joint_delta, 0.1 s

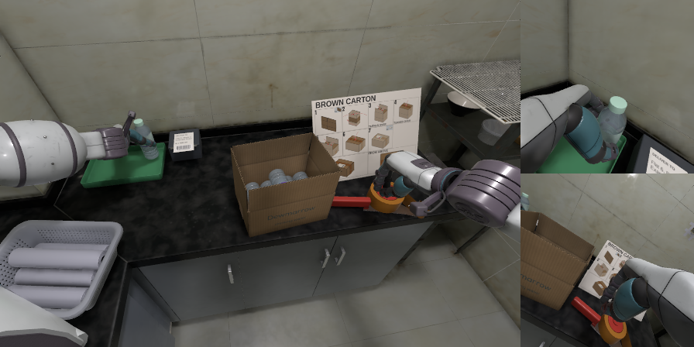R joints 72 57 -68 122 37 -49 43, 667 -120 208, 24 13 -96, 83 48 27, 0, tips 20 52 152, 30 66 155, 5 65 154. L joints 63 79 -74 91 16 -44 151, 712 705 103, 67 -12 -73, -17 -99 1, 49, tips 21 -22 153, 29 -92 155, 5 -91 154. Torso joints 525. Base. Head 20 46. Camera 158 29 701, 65 24 -72, 35 -94 0

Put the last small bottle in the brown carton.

R499501500500499501500500t500502499i500497499 L512534512550524497447485t502486498i500509499m500505499 B500500500
